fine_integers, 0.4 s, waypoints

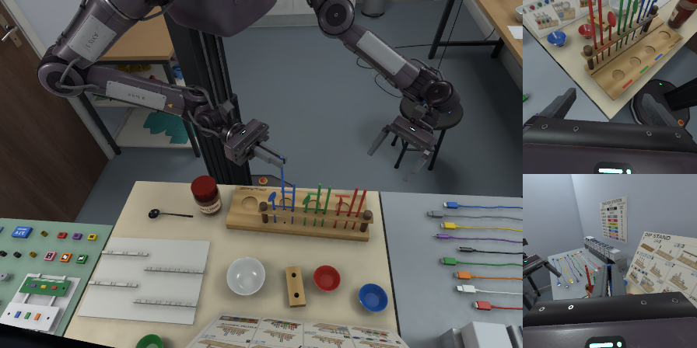R 350 -251 299, 99 -7 -7, -7 -100 0, 5. L 542 -8 158, -24 -66 -71, -94 34 0, 110. Base. Camera 623 -640 831, -41 49 -77, 82 57 -9
35028,-25073,29949,22611,-808,21072,520,54152,-816,15771,13998,-19964,5759,11000,0,0,0

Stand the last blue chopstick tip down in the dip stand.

35468,-24866,29572,22578,-753,21030,20,54209,-812,15714,13999,-19963,5757,11000,14,-23,8
